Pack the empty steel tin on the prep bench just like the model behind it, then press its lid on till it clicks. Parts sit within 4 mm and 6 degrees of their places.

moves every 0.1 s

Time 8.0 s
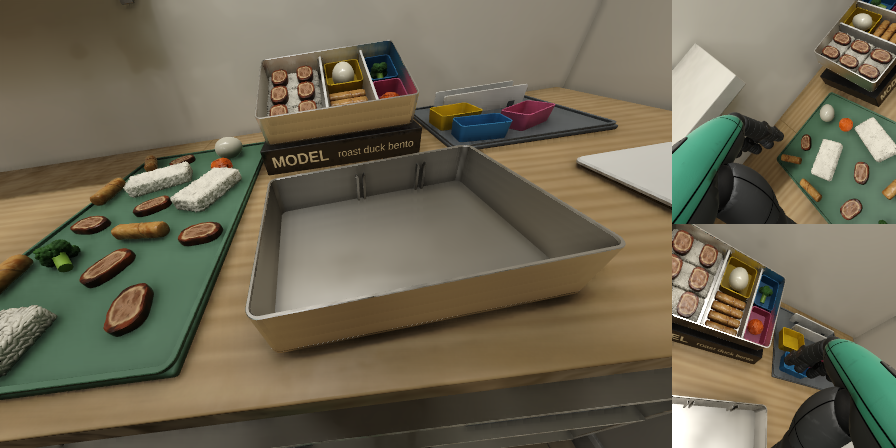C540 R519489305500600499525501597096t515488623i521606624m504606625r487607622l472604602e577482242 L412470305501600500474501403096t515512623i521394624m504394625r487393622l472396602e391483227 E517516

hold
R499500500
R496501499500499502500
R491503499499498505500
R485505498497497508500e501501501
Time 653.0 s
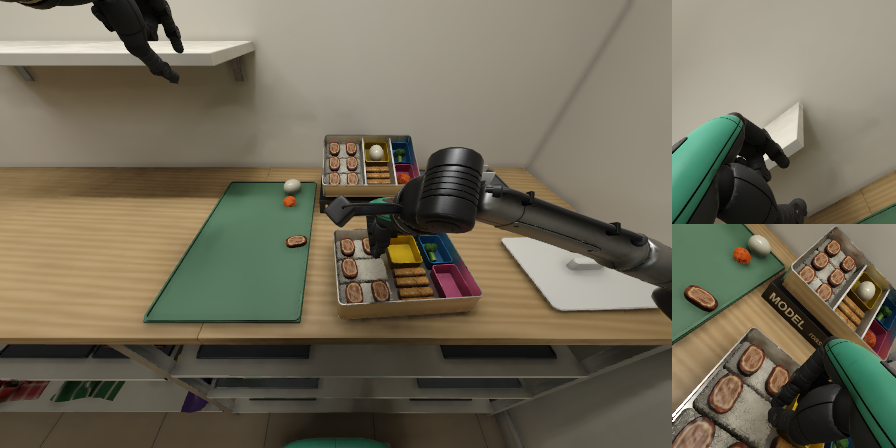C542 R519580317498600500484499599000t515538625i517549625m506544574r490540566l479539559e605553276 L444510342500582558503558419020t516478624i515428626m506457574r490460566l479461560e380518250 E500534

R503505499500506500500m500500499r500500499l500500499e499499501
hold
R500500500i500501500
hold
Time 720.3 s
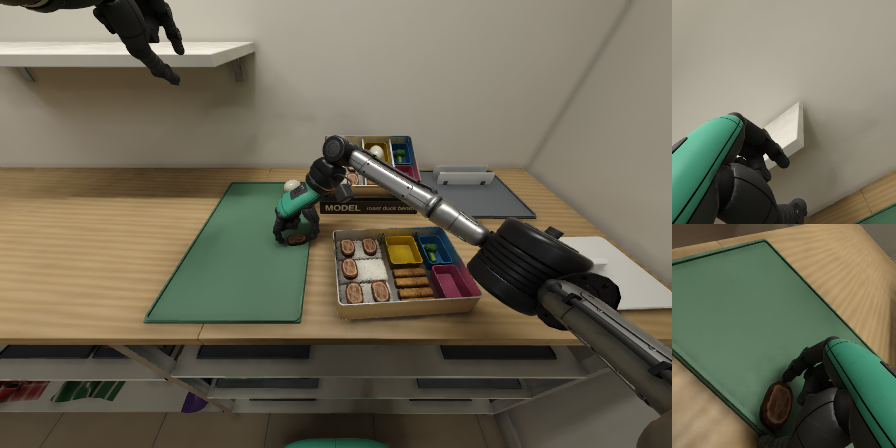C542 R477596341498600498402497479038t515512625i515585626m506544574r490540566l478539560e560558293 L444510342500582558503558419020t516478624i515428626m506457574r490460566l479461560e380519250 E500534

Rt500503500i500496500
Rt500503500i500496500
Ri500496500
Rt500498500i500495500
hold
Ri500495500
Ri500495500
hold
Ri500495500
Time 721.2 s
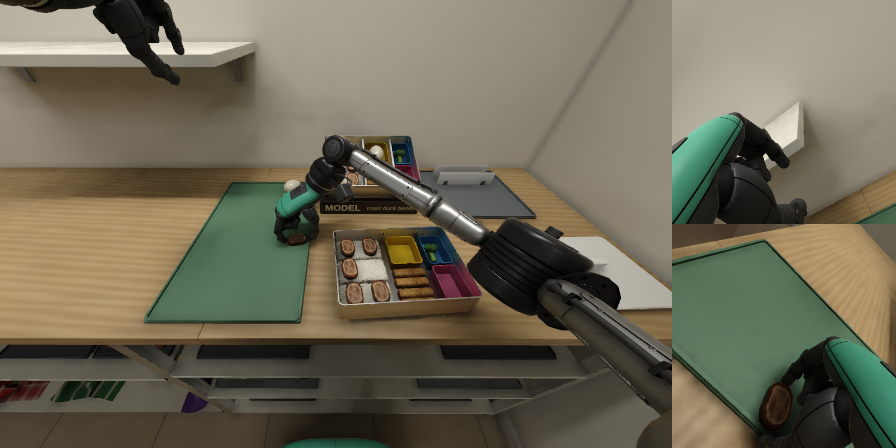C542 R477596341498600499402497479036t515511625i514580626m506544574r490540566l478539560e560558293 L444510342500582558503558419020t516478624i515428626m506457574r490460566l479461560e380519250 E500534

Ri500495500
Ri501495500
Rt501502500i501497500m500500499r500500499
Rm500500498l500500499
Rt500503500r500500498l500500498
Rm500500498
hold
Rr500500499
Ri500496500
Rt500501500
hold
R500500500t500502500
R500495500
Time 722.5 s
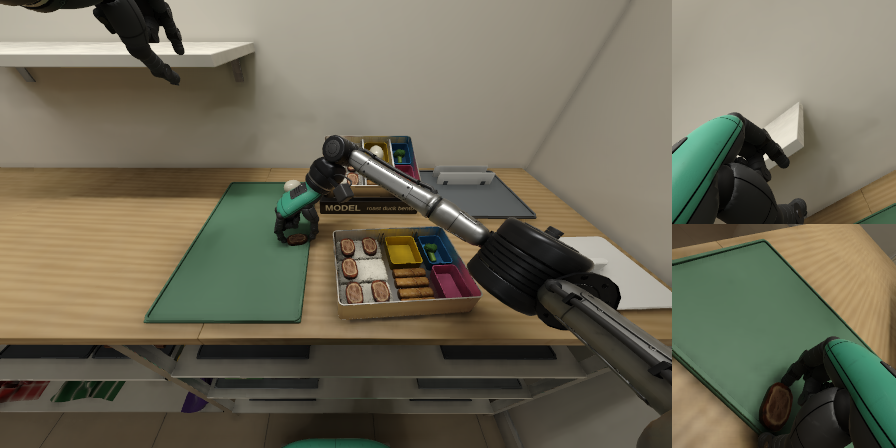C542 R477596341498600499402497479033t515513625i514579626m506544572r490540564l478539558e560558293 L444510342500582558503558419020t516478624i515428626m506457574r490460566l479461560e380519250 E500534

R500488500
R500479500501500499500i501496499
R500473499t500502499i501495499e500485505
R500476499500500499500t500502500e500485504
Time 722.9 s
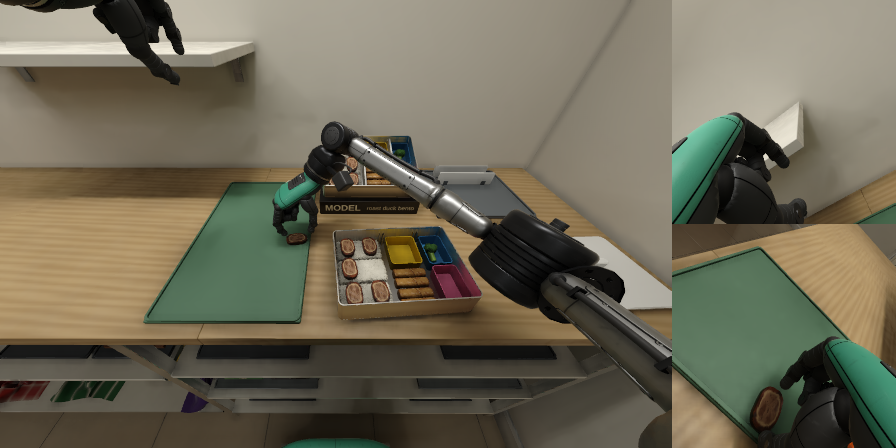C542 R477588341499600499402499479029t515515624i515575625m506544572r490540564l478539558e560555294 L444510342500582558503558419020t516478624i515428626m506457574r490460566l479461560e380519250 E500534

R500487500
Rt500503500i500498500m500500503r500500503l501500502
Rt500505500i500497500
Rt500505500i500497501r500500502
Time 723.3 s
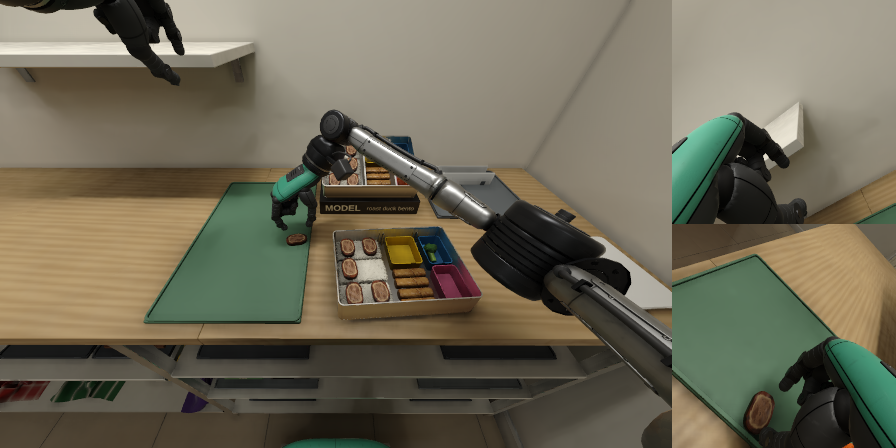C542 R477585341499600499402499479024t515518624i516572625m506544574r490540566l479539559e560553295 L444510342500582558503558419020t516478624i515428626m506457574r490460566l479461560e380519250 E500534

Rt500505500i500497500
Rt500504500i500496500
Rt500504500i500495500
Rt500504500
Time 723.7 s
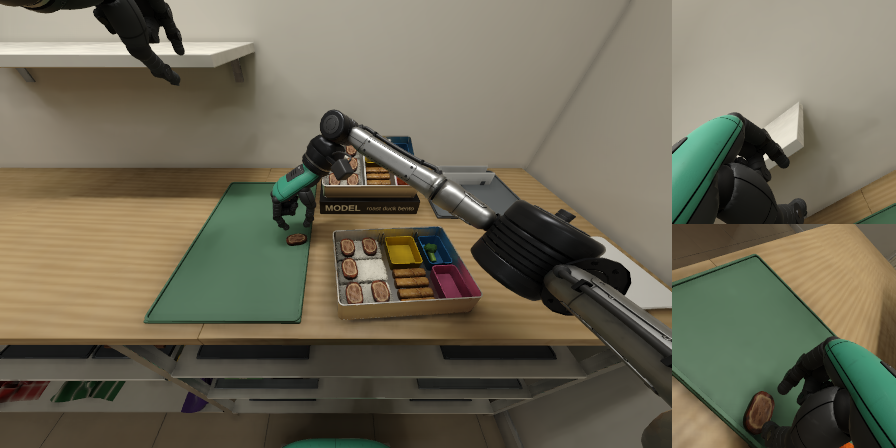C542 R477585342499600499402499479017t515524624i516568625m506544574r490540566l479539559e560553295 L444510342500582558503558419020t516478624i515428626m506457574r490460566l479461560e380519250 E500534

R500497500t500504500i500496500
R500493500t500505500i500495500
R500488500t500505500i500495500
R500486499t499498500i499504500
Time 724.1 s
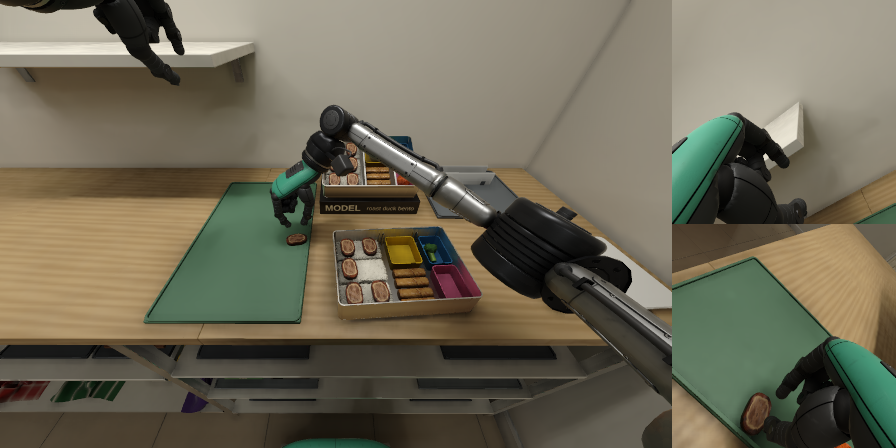C542 R477583342499600499402499479009t516529624i516562626m506544574r490540566l479539559e560551295 L444510342500582558503558419020t516478624i515428626m506457574r490460566l479461560e380519250 E500534

R498490500500499500500t499491500i499511500
R496496501t499485500i499517500
R497500501500499500500t500483500i500518500
Rt500487500i500513500
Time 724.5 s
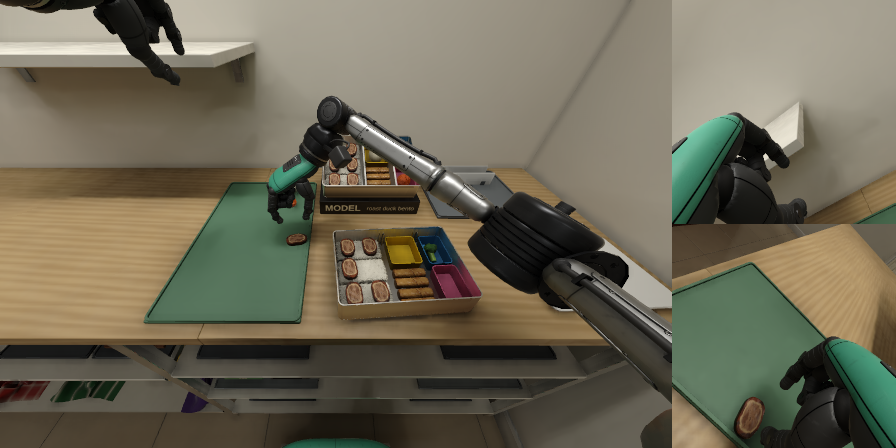C542 R476580342499600499402499478030t515516625i515578626m506544575r490540566l479539559e558550295 L444510342500582558503558419020t516478624i515428626m506457574r490460566l479461560e380519250 E500534

hold
hold
R502506499
R504513499499501501500
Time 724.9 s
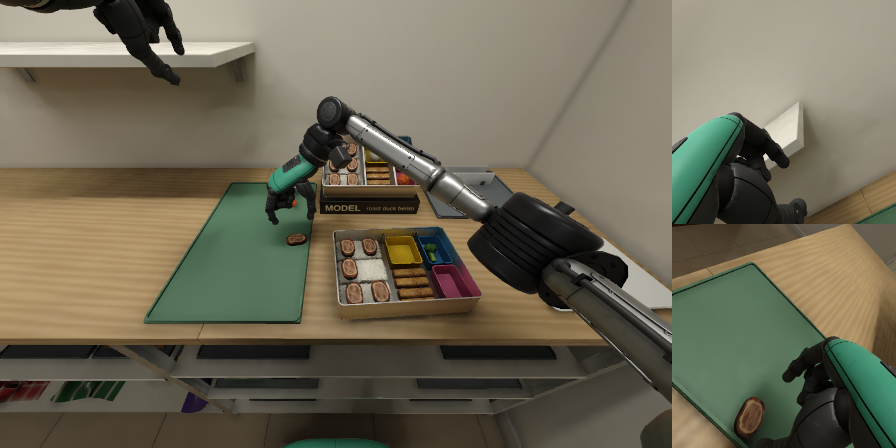C542 R476581342499600499403499478041t514508625i515585626m506544575r490540566l479539559e558550295 L444510342500582558503558419020t516478624i515428626m506457574r490460566l479461560e380519250 E500534

R504519500
R502522500
R501524500
R500523499
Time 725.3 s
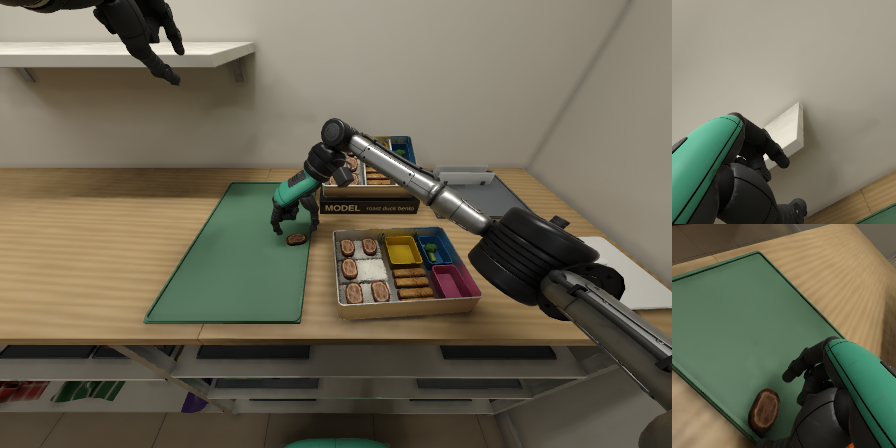C542 R477590342498600498402498478041t514508625i515585626m506544575r490540566l479539559e560555294 L444510342500582558503558419020t516478624i515428626m506457574r490460566l479461560e380519250 E500534

R500518500
R500513500
R500506500
hold
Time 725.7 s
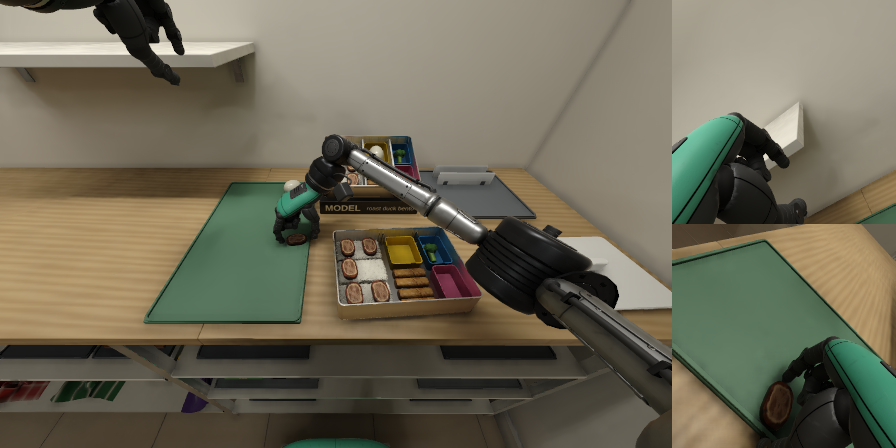C542 R477596342498600498402498479041t514508625i515585626m506544575r490540566l479539559e559558293 L444510342500582558503558419020t516478624i515428626m506457574r490460566l479461560e380519250 E500534

hold
Rt500505500i500497500
hold
Ri500496500
Rt500503500i500496500
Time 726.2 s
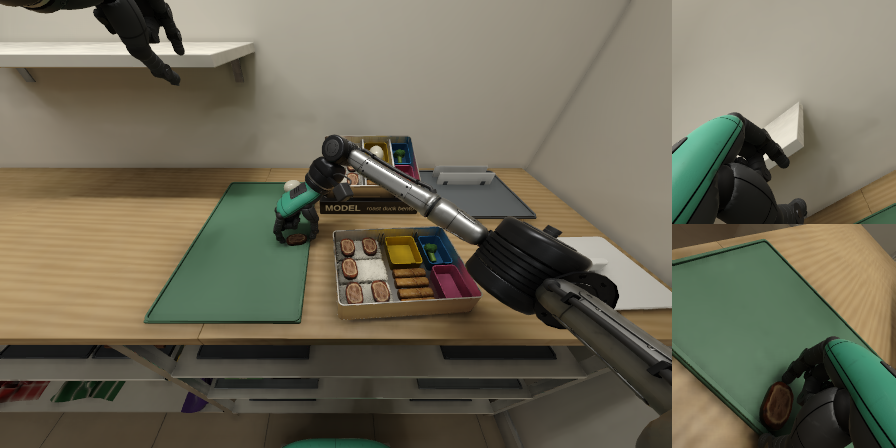C542 R477596342498600498402498479035t514513625i515582626m506544575r490540566l479539559e560558293 L444510342500582558503558419020t516478624i515428626m506457574r490460566l479461560e380519250 E500534

Rt500503500i500496500
Ri500496500
Rt500498500i500495500
Ri500495500
Rt501501500i501498500
Rt501503500m500500498r500500499l500500499
Ri501498500r500500498
Rm500500498l500500498
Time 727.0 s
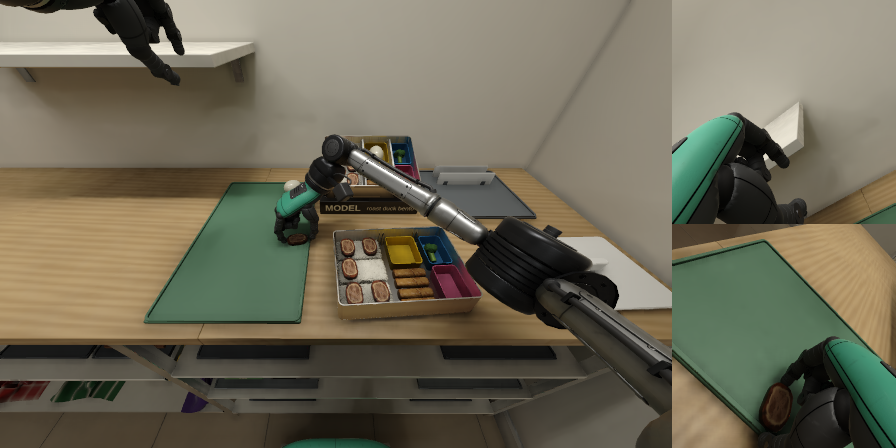C542 R477596342498600498402498479033t515514625i515579626m506544573r490540565l479539559e560558293 L444510342500582558503558419020t516478624i515428626m506457574r490460566l479461560e380519250 E500534

Rm500500498r500500498
Ri500497499
hold
R500497500
R500491500
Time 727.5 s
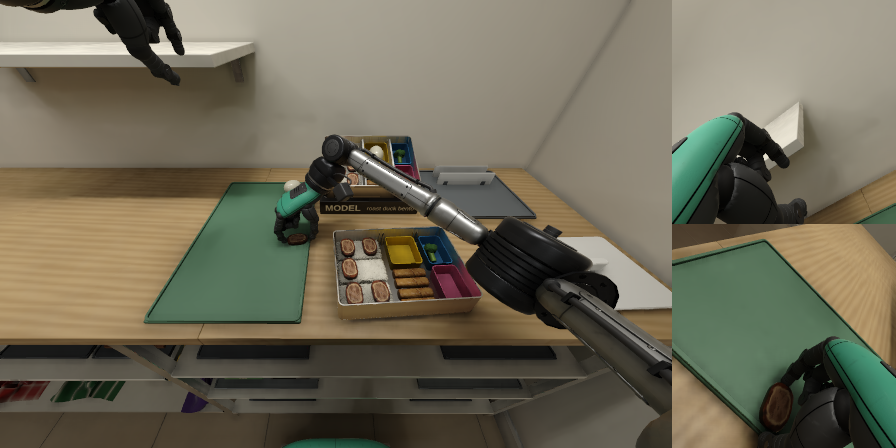C542 R477595342498600498402498479032t515514625i515578625m506544571r490540564l479539557e560558293 L444510342500582558503558419020t516478624i515428626m506457574r490460566l479461560e380519250 E500534

R500483500t500502499i500498500
R500481499t500502499i500498500l500501500
R500488499t500502500i500498500
R500496500500500499500
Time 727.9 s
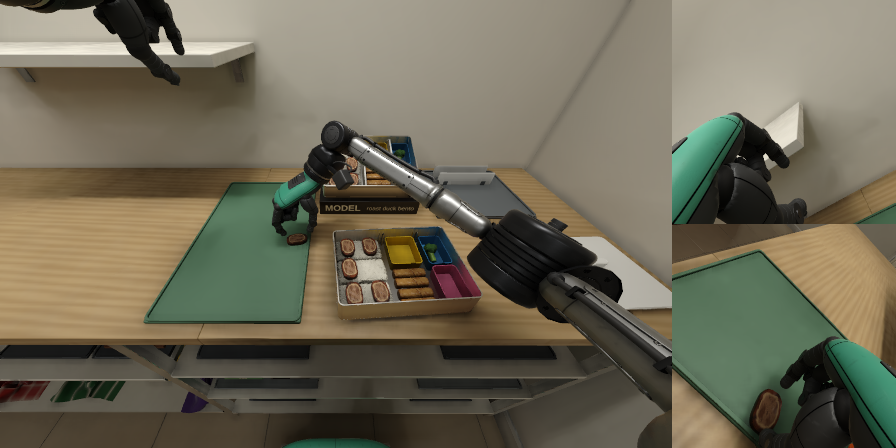C542 R477589341498600498402498478029t515516624i515576625m506544571r490540563l479540557e560555294 L444510342500582558503558419020t516478624i515428626m506457574r490460566l479461560e380519250 E500534

Rt500502500i500498500m500500503r500500503l500499502
R500500500t500505500i500496500
R500500500
Rt500504500i500496500
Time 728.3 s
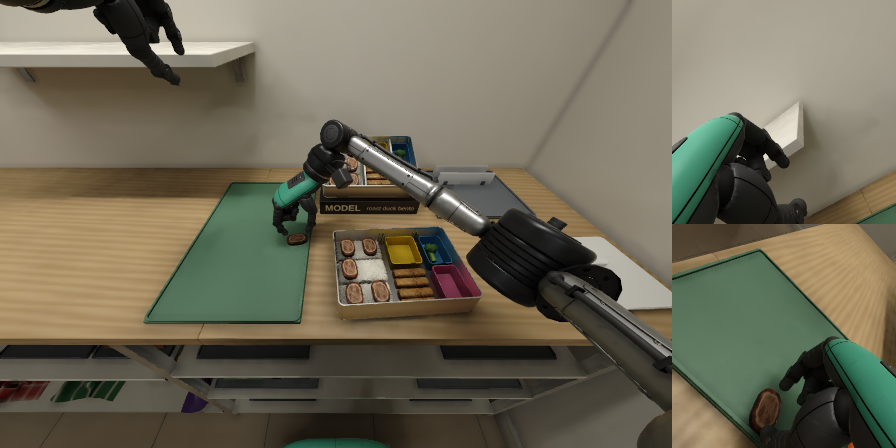C542 R477590342499600498402499479023t516520624i515572625m506544574r490540566l478539559e559555294 L444510342500582558503558419020t516478624i515428626m506457574r490460566l479461560e380519250 E500534

R500499500t500504500i500497500
Ri500496500
Rt499504500
R500497499t499504500i499496500
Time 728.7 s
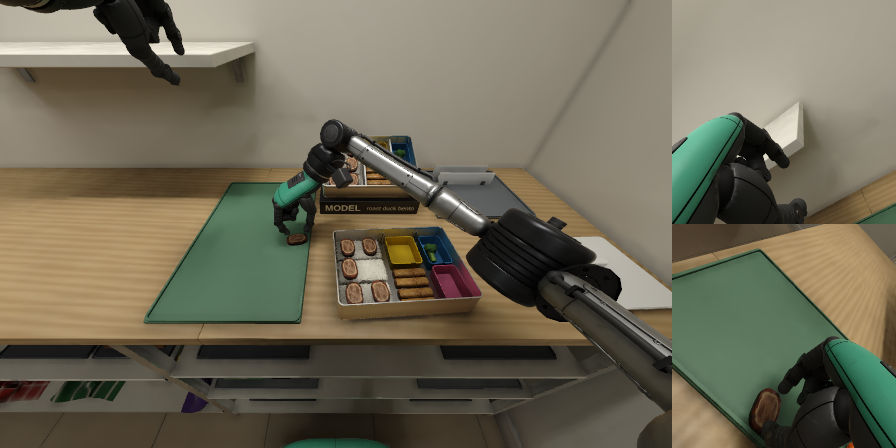C542 R477589342499600498402499478017t515524624i516569625m506544574r490540566l478539559e559555294 L444510342500582558503558419020t516478624i515428626m506457574r490460566l479461560e380519250 E500534

R500491499t500504500
R500484500t500504500i500496500
R500477500t500504500i500496500
R499478500t500494500i500506500
